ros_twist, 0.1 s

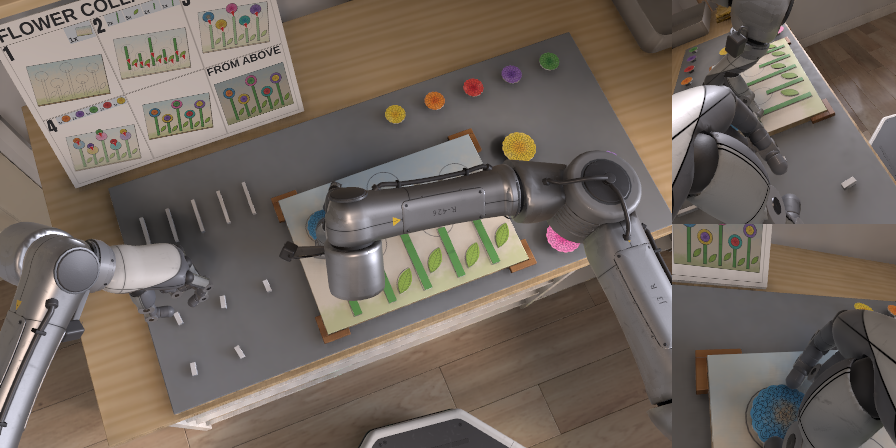R 594 134 35, 13 26 -96, 89 -45 0, 29, tips 14 19 122, 17 81 123, 7 47 71, -11 45 63. L 484 362 149, -28 -5 -96, -18 98 0, 9, tips 17 -33 122, 18 -69 124, 7 -47 80, -11 -43 71. Base. Camera 250 194 1089, 31 -7 -95, -24 -97 0

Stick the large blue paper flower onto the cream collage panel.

right_twist: {linear: {x: 0.000, y: 0.000, z: 0.018}, angular: {x: 0.00, y: 0.00, z: 0.00}}
right_gripper: {position: 0.029}
right_thumb: {thumb_x: 0.000, thumb_y: -0.020, thumb_z: 0.010}
right_index: {index_x: 0.000, index_y: 0.010, index_z: -0.010}
right_middle: {middle_x: 0.000, middle_y: 0.000, middle_z: 0.000}
right_ring: {ring_x: 0.000, ring_y: 0.000, ring_z: 0.000}
left_twist: {linear: {x: 0.000, y: 0.000, z: 0.000}, angular: {x: 0.00, y: 0.00, z: 0.00}}
left_gripper: {position: 0.009}
left_thumb: {thumb_x: 0.000, thumb_y: 0.000, thumb_z: 0.000}
left_index: {index_x: 0.000, index_y: 0.000, index_z: 0.000}
left_middle: {middle_x: 0.000, middle_y: 0.000, middle_z: 0.000}
left_ring: {ring_x: 0.000, ring_y: 0.000, ring_z: 0.000}
cmd_vel: {linear: {x: 0.000, y: 0.000}, angular: {z: 0.00}}
